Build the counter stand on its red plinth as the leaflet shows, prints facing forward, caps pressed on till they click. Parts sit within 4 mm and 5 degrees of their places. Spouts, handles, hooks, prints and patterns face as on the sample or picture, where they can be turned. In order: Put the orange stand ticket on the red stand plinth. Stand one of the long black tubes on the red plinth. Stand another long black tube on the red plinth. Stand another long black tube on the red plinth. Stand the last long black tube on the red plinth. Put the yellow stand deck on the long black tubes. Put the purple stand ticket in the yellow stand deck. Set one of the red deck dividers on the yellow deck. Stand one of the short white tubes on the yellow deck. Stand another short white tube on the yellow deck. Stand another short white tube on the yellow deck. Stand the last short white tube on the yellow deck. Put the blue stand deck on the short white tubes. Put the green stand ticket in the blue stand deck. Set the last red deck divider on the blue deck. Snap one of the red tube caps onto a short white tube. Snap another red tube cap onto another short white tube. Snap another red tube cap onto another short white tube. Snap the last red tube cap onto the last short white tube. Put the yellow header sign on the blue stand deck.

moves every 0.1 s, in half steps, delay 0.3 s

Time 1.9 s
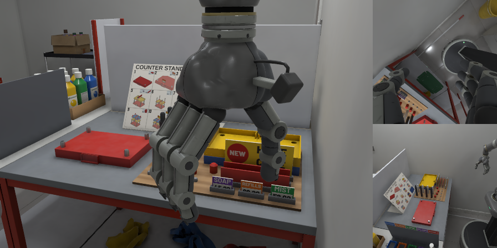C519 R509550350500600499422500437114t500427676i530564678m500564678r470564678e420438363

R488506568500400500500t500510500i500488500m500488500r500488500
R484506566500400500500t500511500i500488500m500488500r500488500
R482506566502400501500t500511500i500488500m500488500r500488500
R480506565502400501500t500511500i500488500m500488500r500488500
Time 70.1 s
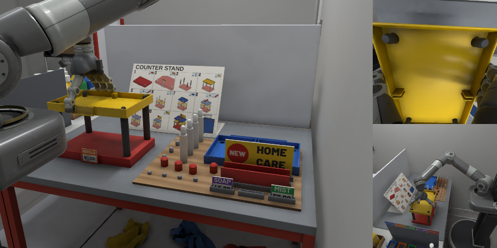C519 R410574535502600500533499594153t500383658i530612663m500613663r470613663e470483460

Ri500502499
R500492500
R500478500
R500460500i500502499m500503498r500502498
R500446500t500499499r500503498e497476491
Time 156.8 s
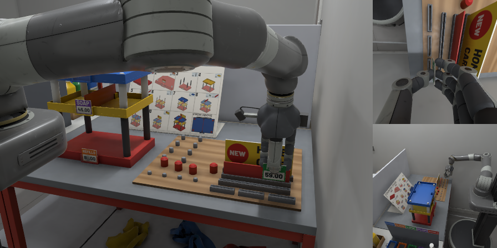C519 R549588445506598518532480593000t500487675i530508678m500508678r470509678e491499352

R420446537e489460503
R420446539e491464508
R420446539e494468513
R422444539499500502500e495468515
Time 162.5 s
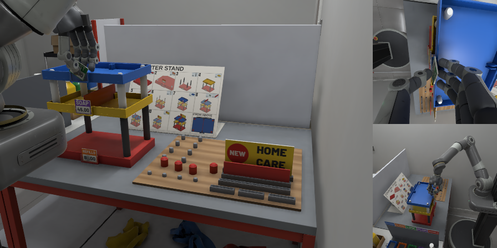C519 R414537506505599514533485593013t500481675i530517678m500517679r470516678e472452421

R524454491e503494472
R563464477i500499500e518500441
R590482469503500499500e528510421
R603500469505500497500e532518416
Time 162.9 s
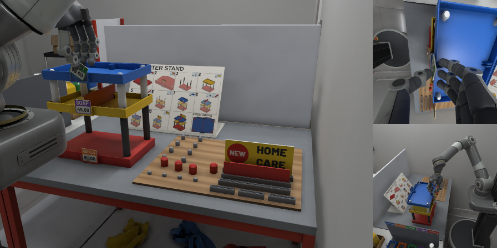C519 R416530505505599514533485593013t500481675i530518678m500517678r470517678e472451418

R602510473508500496500e532524418
R601514475508500496500
R602518473508500496500
R602524473508500496500
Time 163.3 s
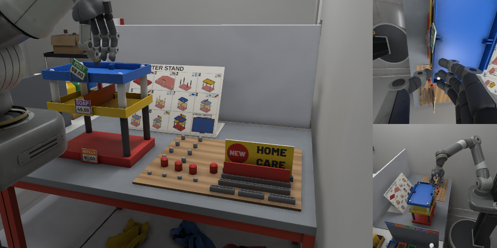C519 R435529499506598517533482593013t500481675i530517678m500517678r470517678e478453404

R597532473509500497500e520538427
R596538473510500495500e519544430
R594546472510500495500e514544433
R588552470510500495500e509544435
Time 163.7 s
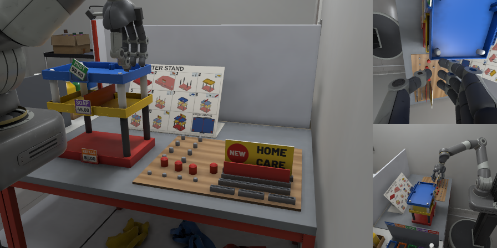C519 R460534493508597525532474591013t500481675i530517678m500517678r470517678e484462382

R585554472508500494500e508544439
R585556472508500496500e507546448
R585558472509500497500e506550445
R585558472510500495500e503552446
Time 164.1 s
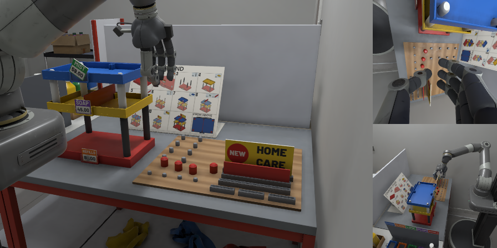C519 R481545486511594532531467589013t500481675i530517678m500517678r470517678e487472367

R583558471510500495500
R583560471509502497500
R585560472509502497500
R585558472510500495500e500562462
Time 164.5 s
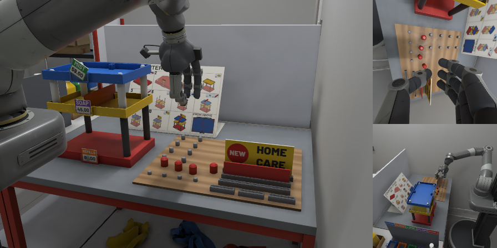C519 R500559480513591539529459587013t500481675i530517678m500517678r470517678e488484355

R586558470510500495500e499562466
R584560469509500497500e497560470
R583560473509500497500e499558478
R583562473508502496500e499560483
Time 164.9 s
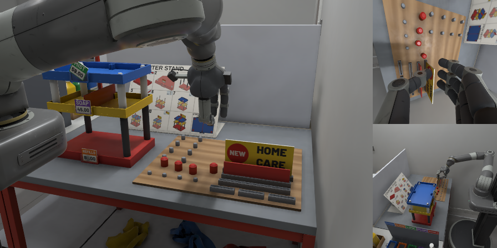C519 R517570475515588544529453584013t500481675i530517678m500517678r470517678e488494349

R581564472506502496500e501560490
R574568474505500497500e502556494
R557566481503500497500
R530556491
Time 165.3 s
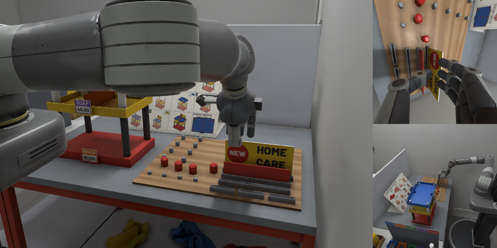C519 R538586468517585550527447580013t500481675i530517678m500517678r470517678e488511343

R511536497
R502516501
hold
hold
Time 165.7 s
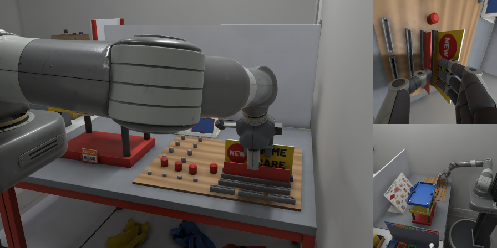C519 R546598465517584552527446580013t500481675i530517678m500517678r470517678e488517344

hold
hold
R496476501e497498495
R486452504e494482492
R463438511499500502500
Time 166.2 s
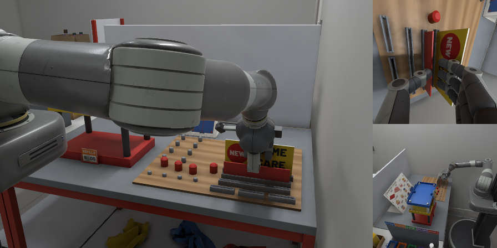C519 R546599465518584551527446579013t500481675i530517678m500517678r470517678e489518344

R437434517498498506500
R423434521497498508500e494452498
R417440523497498509500e496462499
R416444525496498511500
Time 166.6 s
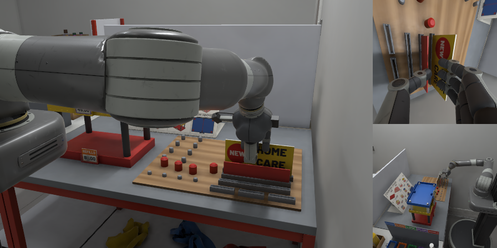C519 R540588466517584551527446580013t500481675i530517678m500517678r470517678e487511343

R414446524496498513500
R414446524496498513500e501464515
R414446524496498513500e503470518
R413446526495496515500e504470518
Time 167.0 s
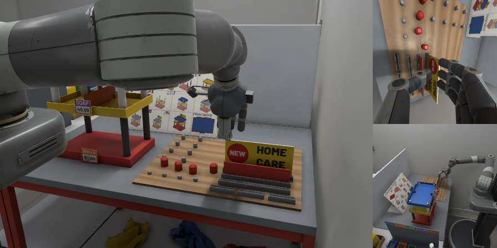C519 R524576471512586550530449581013t500481675i530517678m500517678r470517678e487504343

R413446526495496515500e505468523
R414446524496498513500e506470527
R414448524496498513500e507472530
R416446525496498513500e508474532
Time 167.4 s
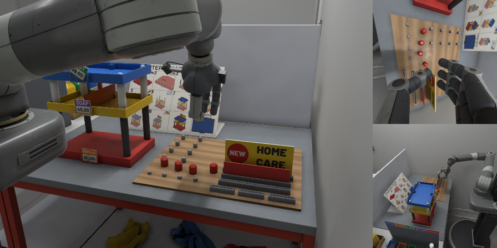C519 R502562477501589546533456584013t500481675i530517678m500517678r470517678e487493348

R415446527496496513500e509474537
R413448526495496515500e510476539
R413448526493498515500e511476544
R413450526494498513500e510478546
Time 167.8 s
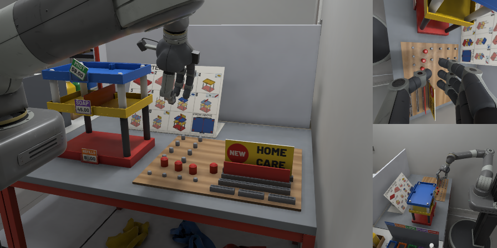C519 R483551482493590542536463585013t500481675i530517678m500517678r470517678e489487355

R413452526496498513500e509480547
R413452528496498513500e510480552
R412456530496498513500e509480560
R411460534494498513500e509480566
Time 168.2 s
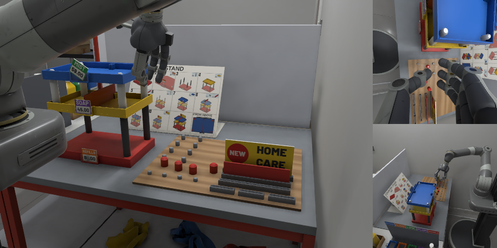C519 R463539487483591538538471588013t500481675i530517678m500517678r470517678e490481365

R410460535494498513500
R408464535496498513500
R408468535496498511500
R408478535497498508500e498484575
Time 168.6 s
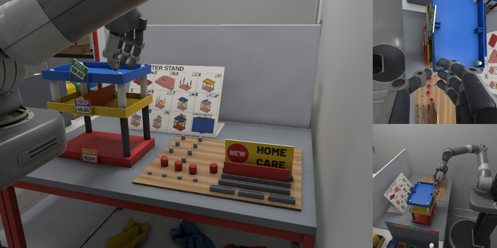C519 R443529494475591534540478589013t500481675i530517678m500517678r470517678e492475380

R412492536498498506500
R441514527
R470528513
R491520503
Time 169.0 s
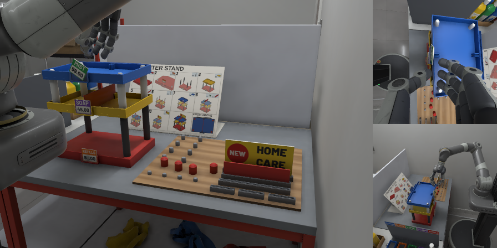C519 R422523502468590530540484590013t500481675i530517678m500517678r470517678e491470397

hold
hold
hold
hold
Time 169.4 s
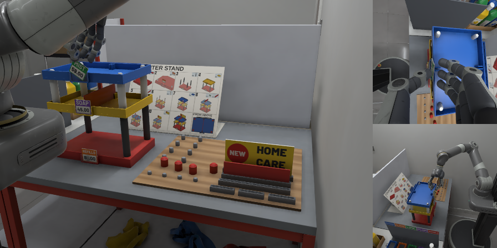C519 R416527505467590530540484591013t500481675i530517678m500517678r470517678e491470401

R499514502497500501500
R499528502
R499532502497500501500
R500528500
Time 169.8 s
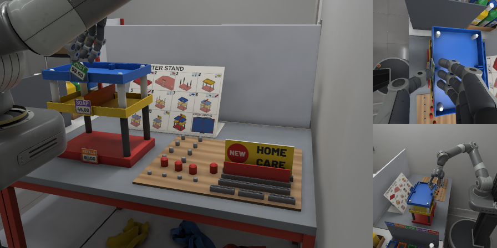C519 R416529505467590529540485591013t500481675i530517678m500517678r470517678e491471401

R500516500
R500506500
hold
hold
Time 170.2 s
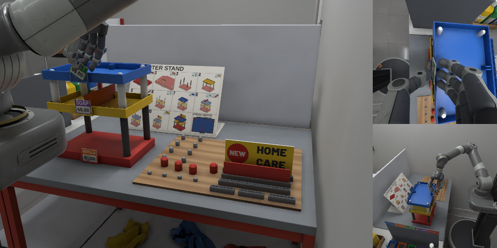C519 R416534505466590528540487591013t500481675i530517678m500517678r470517678e492472402

Rt500503500i500496500m500497500r500497500
Rt500504500i500495500m500496500r500496500
Ri500495500m500496500r500496500
Rt500504500i500495500m500496500r500496500
Rt500504500i500495500m500496500r500496500
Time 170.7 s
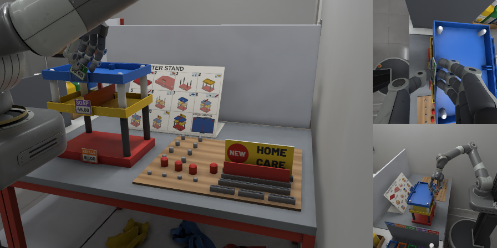C519 R416535505466590528540486591009t500482675i530514678m500515678r470515678e492472402

Ri500495500m500496500r500496500
Rt500499500m500496500r500495500
Rt500502499i500499499m500499499r500499499
Rt500508496i500497498m500498498r500497498
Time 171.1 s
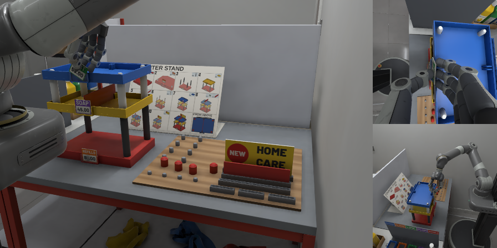C519 R416535505466590528540486591001t500486676i530509678m500510678r470511678e492472402

Rt500514494i500495497m500496498r500496497
Rt500514494i500494497m500495498r500495498
Rt500512495r500494498
R500498500
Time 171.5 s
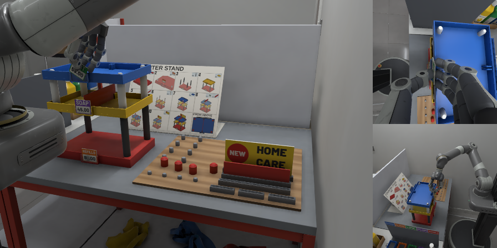C519 R416535505466590528540486591000t500487675i530508678m500509677r470510677e492472402

R500486500501500498500e497498501
R500476500499500496500
R497478501497500484500
R495486503494500475500
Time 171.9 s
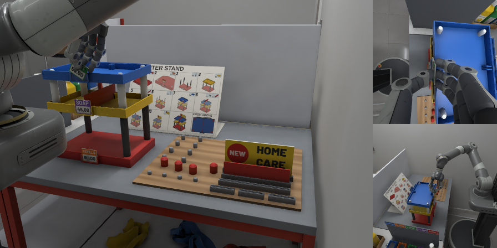C519 R416533505467590528540486591000t500488675i530508677m500509677r470510678e492472402

R491492503491500470500
R491492503489500469500
R491492503489500469500
R489496503492500468500e434440541
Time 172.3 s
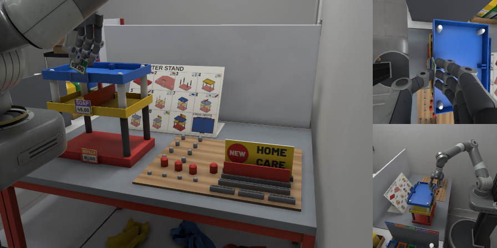C519 R415530505482595524537484591000t500488675i530508677m500509677r470510678e483460407

R488496504491500470500
R489496503492500474500
R493496502495498484500
hold
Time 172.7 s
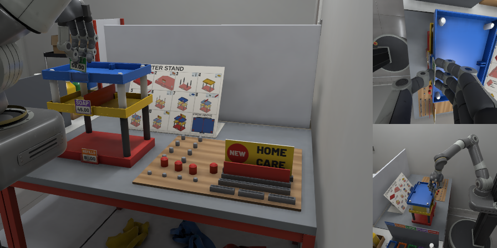C519 R413529506505598517533483593000t500488675i530508677m500509677r470510678e468446416

hold
hold
hold
hold
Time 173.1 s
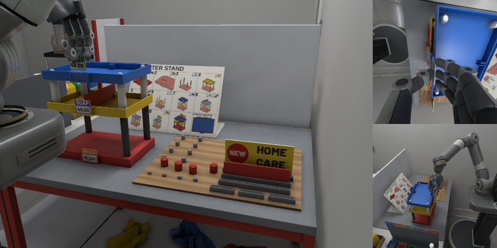C519 R413528506512598514531482593000t500488675i530508677m500509677r470510678e463443419

hold
R500512500497504501500
R500522500497506501500
R500526500497504501500
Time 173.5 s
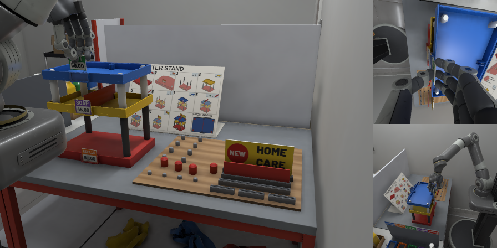C519 R413528506512598514531482593000t500488675i530508677m500509677r470510678e463443419

R500526500
R500526500
R500524500
hold
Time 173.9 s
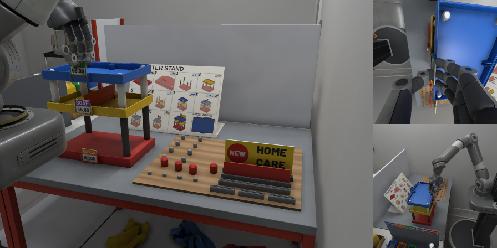C519 R413534506512599512534485593000t500488675i530508677m500509677r470510678e463444421

hold
R501502498
hold
Rt500508497i500495498m500496499r500495498
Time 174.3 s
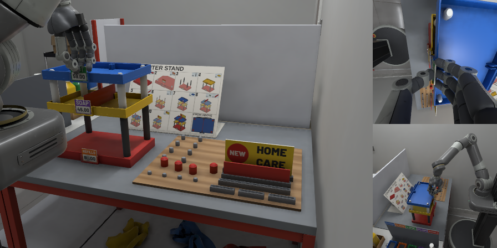C519 R413537506512599512534484593000t500488675i530508678m500509677r470510678e464444422

R500502500t500503499i500498499m500499499r500498499
Rt500499500i500501500m500501500r500501500
Rt500498500i500502500m500502500r500502500
Rt500497500i500503500m500503500r500503500
Rt500496500i500504500m500504500r500504500
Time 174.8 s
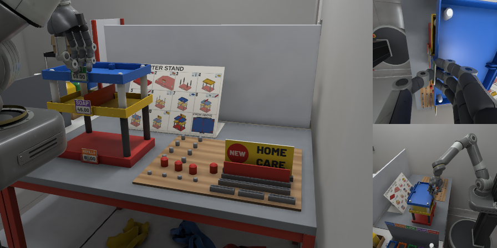C519 R413537506512599512534484593000t500487675i530509678m500510677r470510678e464444422

hold
Ri500504500m500503500r500503500
R500496500i500504500m500503500r500503500
R500474500t500499500
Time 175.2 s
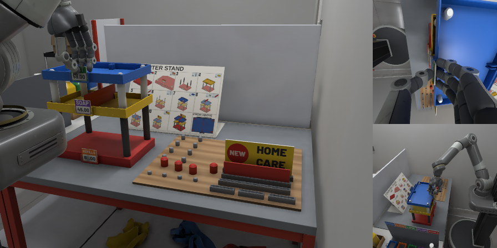C519 R413537506512599512534485593006t500484675i530513678m500513677r470514678e464444422

R508454496t500499501m500502501e499494478
R543456485t500499501e518500453
R582472475502500501500e532506430
R602492473504500499500t500499500e539514420
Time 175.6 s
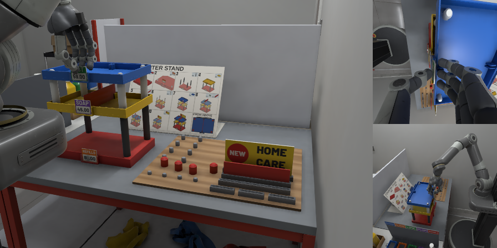C519 R413533506512599512534484593011t500482675i530517678m500516677r470517678e463443420

R606504474507500498500e539522422
R602512477507498498500
R604518478508498496500
R605522476509500497500
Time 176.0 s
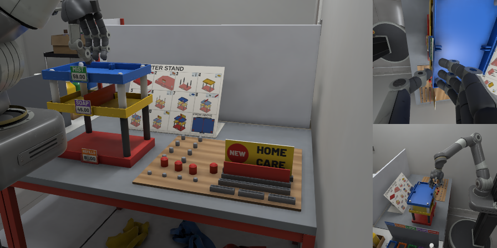C519 R428528502511598515534482592013t500481676i530517678m500517678r470517678e469445407

R601526477509500497500e528536427
R597534473509498497500
R596542473509500497500
R590550471509500497500
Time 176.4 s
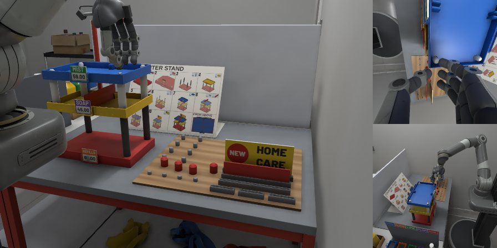C519 R454533496512597522533475591014t500481676i530517678m500517678r470517678e478454386

R586554470509500497500e518546439
R586556470509500497500e518550441
R587558468509498497500e513550443
R584558469509498497500e509550446
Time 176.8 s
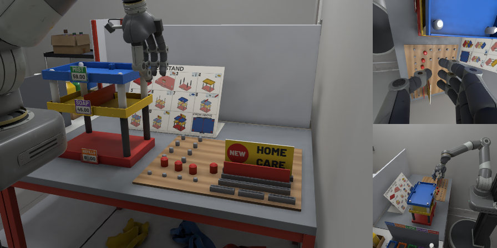C519 R473541490514595528532469590014t500481676i530517678m500517678r470517678e481461375

R584558469509500497500e508552450
R584560469509500497500e508554452
R584560469509500497500e506556456
R586558470509500497500
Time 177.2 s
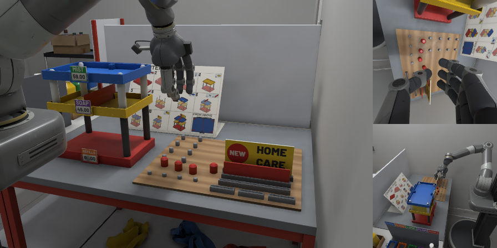C519 R494556483515592536530461587014t500481676i530517678m500517678r470517678e485475359

R584558469509500497500
R584560469509500497500e503562465
R584560469509500497500e504566470
R584560469509500499500e504566476
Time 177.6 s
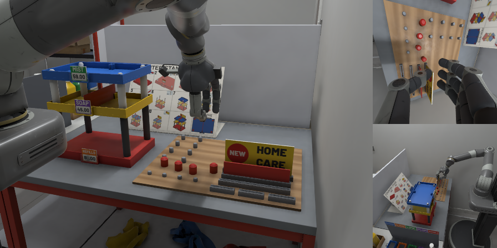C519 R514569476516589543529454584014t500481676i530517678m500517678r470517678e487488350

R583562471509500499500e504566482
R578566473507500498500e506566489
R571568475505500497500
R547562484
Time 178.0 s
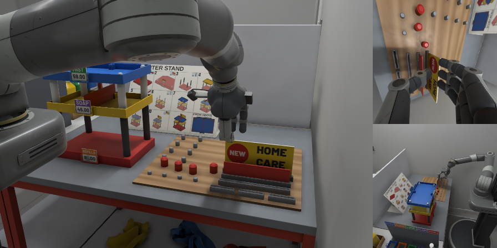C519 R532583469516586549528448581014t500481676i530517678m500517678r470517678e488503345

R522548492
R506524500
R500508500
hold
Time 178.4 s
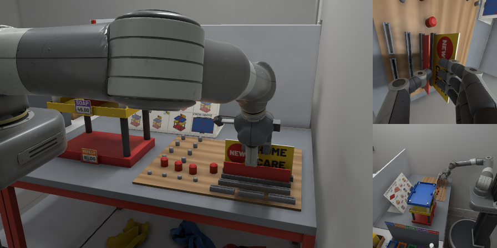C519 R545597465516584552527445579014t500481676i530517678m500517678r470517678e489514345

hold
hold
hold
hold
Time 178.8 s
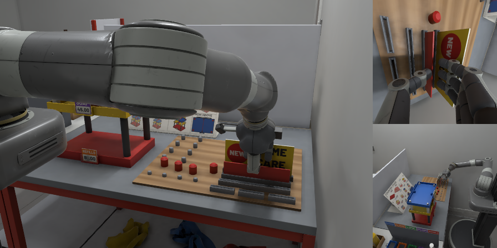C519 R546599465517584552527445579014t500481676i530517678m500517678r470517678e489514345

R500512500
R499524502
R499530502e506520502
R500526500e504520501
R500514500e500508500
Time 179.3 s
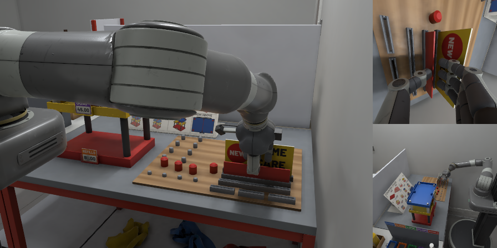C519 R546602465517584552527445579014t500481676i530517678m500517678r470517678e489515346

R500504500
hold
hold
Rt500504500i500496500m500495500r500497500
